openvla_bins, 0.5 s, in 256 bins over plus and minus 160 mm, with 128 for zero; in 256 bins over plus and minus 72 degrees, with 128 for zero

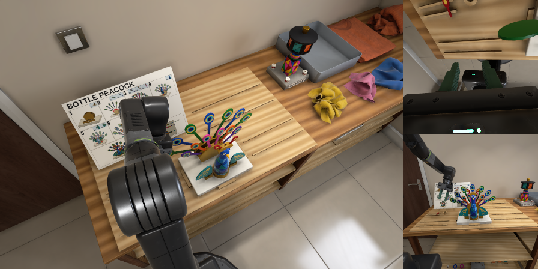R -166 115 819, -14 83 53, 90 -11 42, 40. Base. Camera 944, 2 -53 -85

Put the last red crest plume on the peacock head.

52 145 191 125 141 104 92 128 128 128
